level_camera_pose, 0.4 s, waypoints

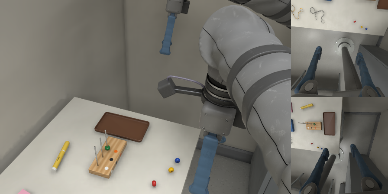R 72 431 833, -15 98 -13, 13 15 98, 79. L 123 419 337, 0 100 0, 42 0 91, 124. Camera 724, 0 62 79, 100 0 0
R518608458485598487513515598079 L531605334500600500542500591124

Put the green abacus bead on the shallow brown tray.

R498633435464588469467519592025
